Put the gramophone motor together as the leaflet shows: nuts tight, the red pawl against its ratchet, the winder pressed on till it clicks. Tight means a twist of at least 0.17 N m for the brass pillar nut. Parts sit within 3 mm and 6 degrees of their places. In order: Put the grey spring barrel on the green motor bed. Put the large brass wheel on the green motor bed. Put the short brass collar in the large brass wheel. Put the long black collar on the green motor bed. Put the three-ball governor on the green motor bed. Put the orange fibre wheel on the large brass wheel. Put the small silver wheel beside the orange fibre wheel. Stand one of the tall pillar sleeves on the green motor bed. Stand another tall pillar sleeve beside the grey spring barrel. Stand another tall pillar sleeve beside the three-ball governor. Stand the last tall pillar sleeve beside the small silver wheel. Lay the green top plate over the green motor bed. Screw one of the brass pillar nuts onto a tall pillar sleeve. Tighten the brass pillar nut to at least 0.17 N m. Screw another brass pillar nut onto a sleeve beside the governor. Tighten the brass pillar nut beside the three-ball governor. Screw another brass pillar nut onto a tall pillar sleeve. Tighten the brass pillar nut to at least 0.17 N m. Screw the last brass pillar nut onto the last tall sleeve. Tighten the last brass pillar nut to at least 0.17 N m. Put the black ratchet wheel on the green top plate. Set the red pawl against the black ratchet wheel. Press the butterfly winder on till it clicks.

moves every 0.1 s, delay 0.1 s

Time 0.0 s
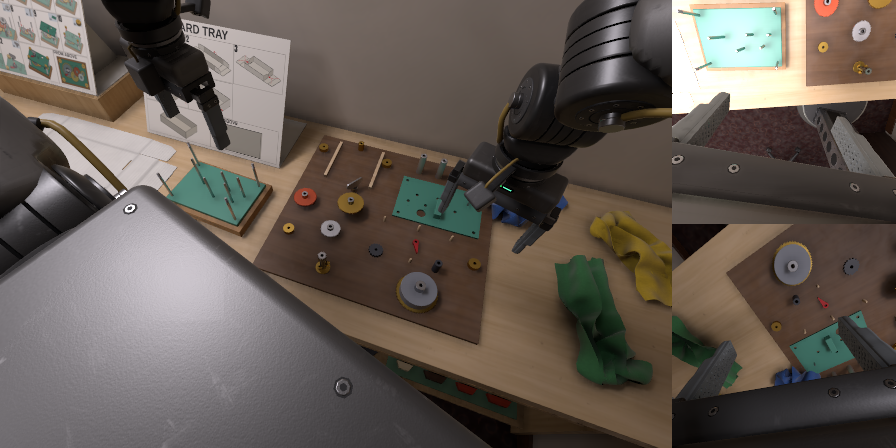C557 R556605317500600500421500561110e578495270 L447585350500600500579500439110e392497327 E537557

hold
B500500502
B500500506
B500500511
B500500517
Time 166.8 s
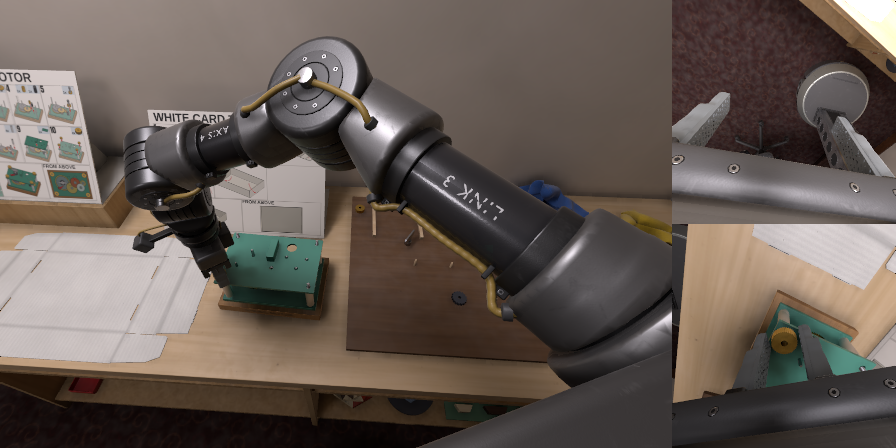C548 R444637337500600500431500572032e500541324 L373588256500600500596500528110e359499198 E483548

R500500500500454500500
R500499500500476500500
R500500500500493500500
R501500500
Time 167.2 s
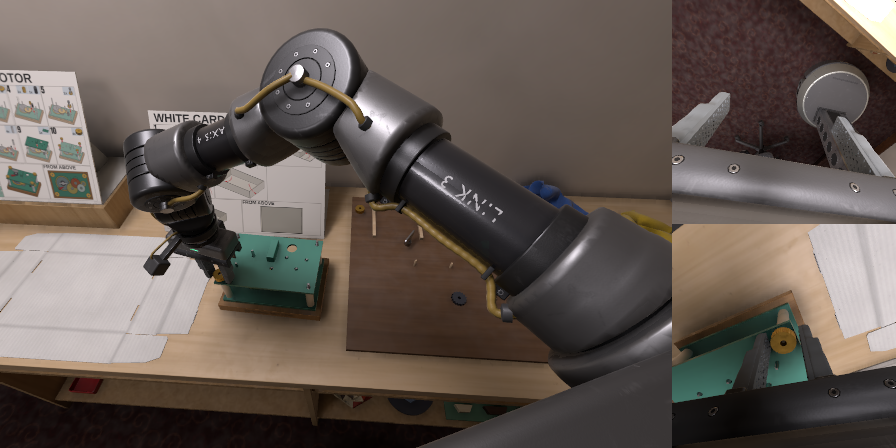C548 R444637337500600500404500528032e499539323 L373588256500600500596500528110e359499198 E483548

hold
hold
R500500500500500500486
hold
R500500500
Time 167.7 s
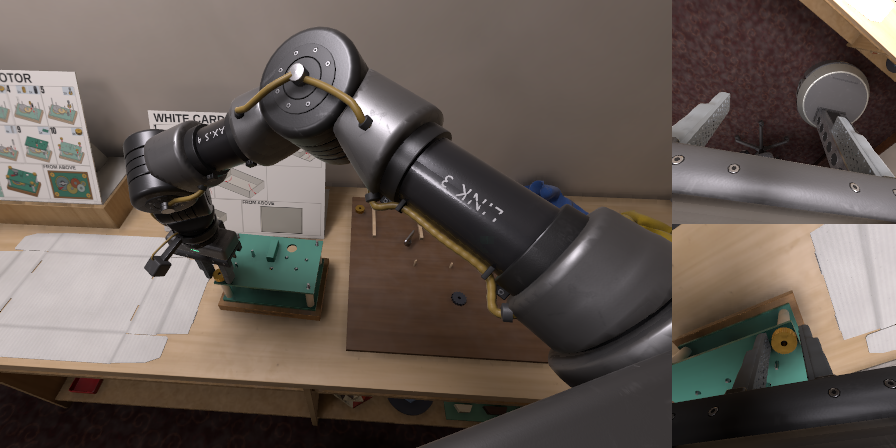C548 R444637337500600500404500527032e499539323 L373588256500600500596500528110e359499198 E483548

hold
hold
hold
R500500500500504500494
R500500500500523500500
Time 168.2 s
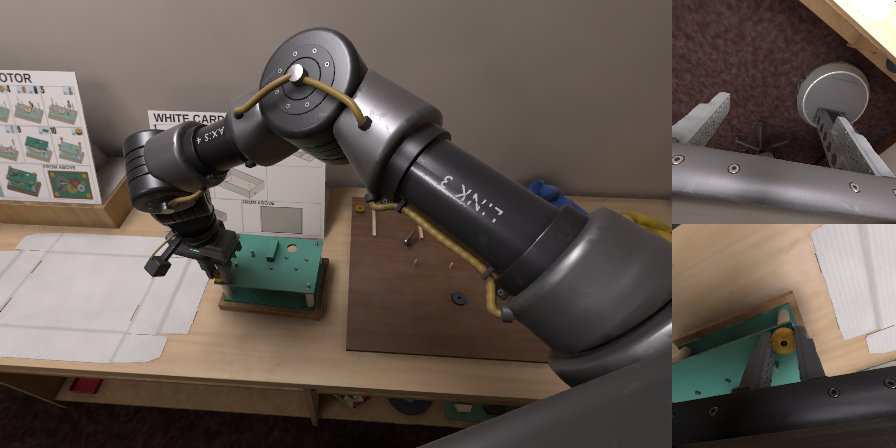C548 R444637337500600500404500528023e499539323 L373588256500600500596500528110e359499198 E483548

R500500500500544500500
R500500500500556500500
R500500500500558500500
R500500500500558500500
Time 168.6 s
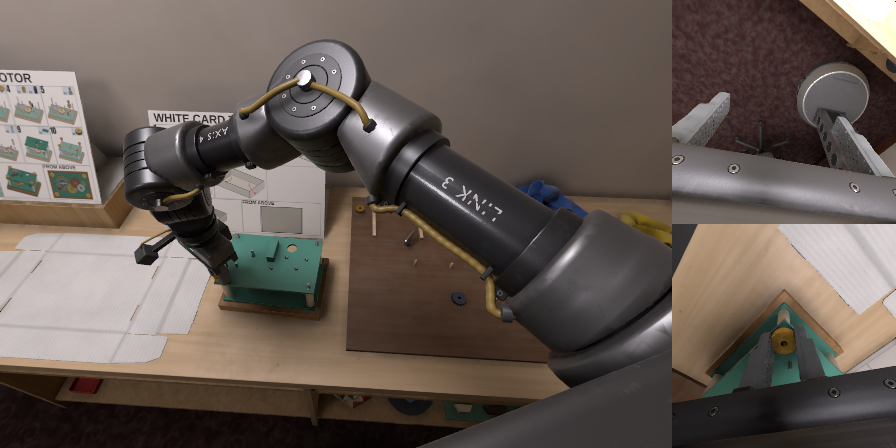C548 R444637337500600500438500578023e500544325 L373588256500600500596500528110e359499198 E483548

R500500500500558500500
R500500500500558500500e502509503
R500500500500558500500e501504502
R500500500500558500500e500500499
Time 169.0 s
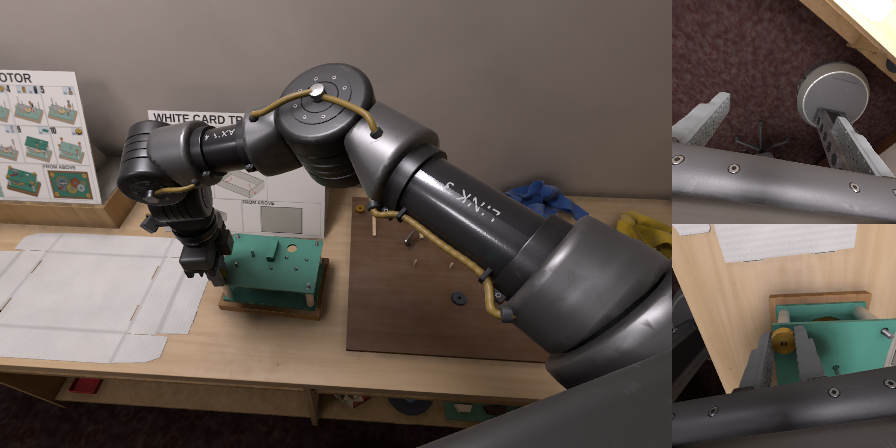C548 R444637337500600500515500599023e500548326 L373588256500600500596500528110e359499198 E483548

R500500500500558500500e500500499
R500500500500558500500e500499499
R500500500500558500500e501500501
R500500500500558500500
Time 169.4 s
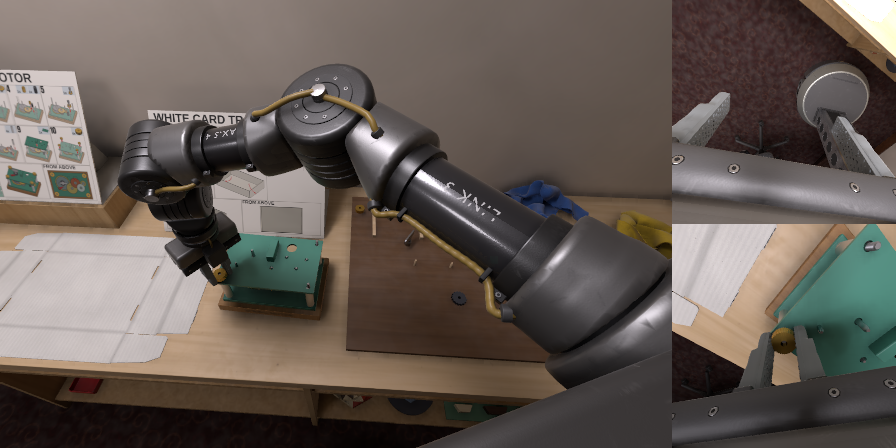C548 R444637337500600500583500556023e501547326 L373588256500600500596500528110e359499198 E483548

R500500500500558500500e501502501
R500500500500558500500e500498500
R500500500500558500500e500499500
R500500500500559499500e498501500
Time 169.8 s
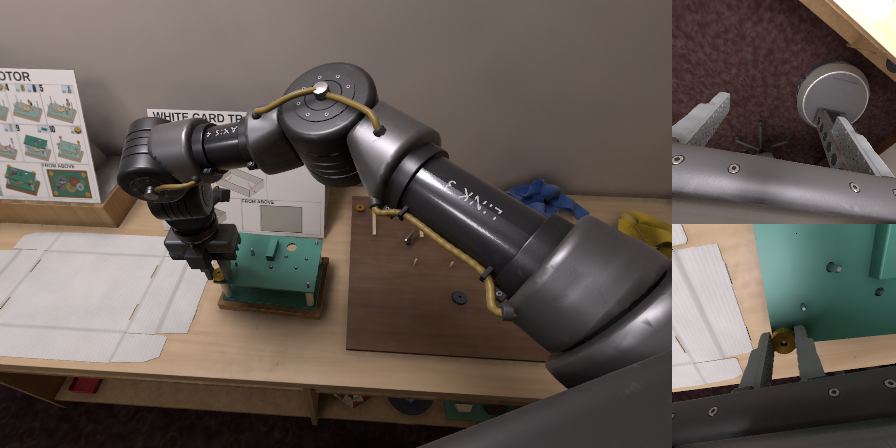C548 R444636337500600500598500478023e501547326 L373587256500600500596500528110e359499198 E483548

R500500500499559500500e500499499
R500500500500558500500e500499500
R500500500500558500500e500499499
R500500500500558499500e498501500
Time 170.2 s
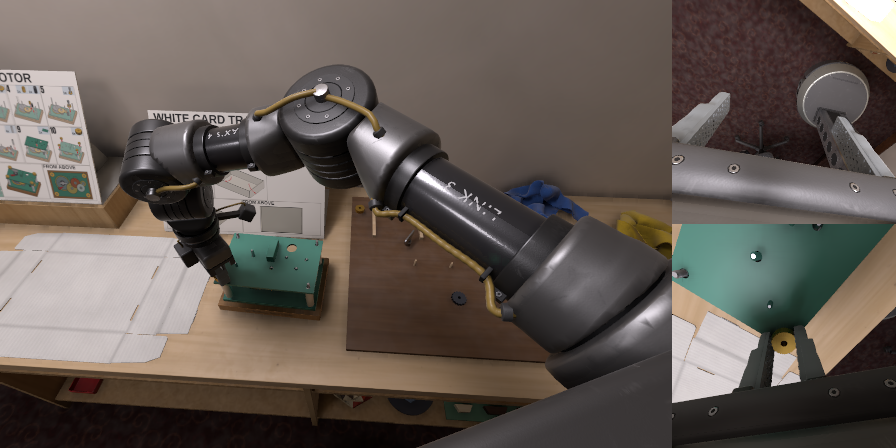C548 R444636337500600500550500413023e501548326 L373587256500600500596500528110e359499198 E483548

R500500500500558500500e500500500
R500500500500558500500e500500500
R500500500500558500500e500500500
R500500500500559500500e500500501
